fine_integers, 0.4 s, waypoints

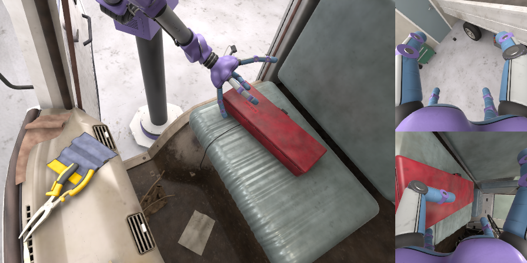R 619 -327 134, 91 -4 -41, 19 -84 52, 109, tips 0 -31 163, 140 0 161, 0 97 179, -141 0 161. L 472 685 491, 73 42 -54, 57 -80 15, 195, tips 0 110 179, 110 0 179, 0 -110 179, -110 0 179. Camera 580 -965 817, -11 49 -86, 93 35 8
61854,-32721,13383,22904,6489,14626,10896,0,-3126,16286,13987,-2,16057,-2,9730,17899,-14058,25,16058,47239,68492,49081,-24659,-9057,-14104,19540,0,10977,17882,10986,-1,17877,0,-10986,17877,-10986,-2,17877

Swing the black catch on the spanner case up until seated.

60867,-29278,13873,23142,7054,15775,10865,0,-3109,16274,14008,-2,16037,-2,9727,17905,-14102,71,15992,47264,68482,49077,-24658,-9062,-14097,19540,0,10979,17881,10987,-1,17877,0,-10987,17877,-10986,-2,17877
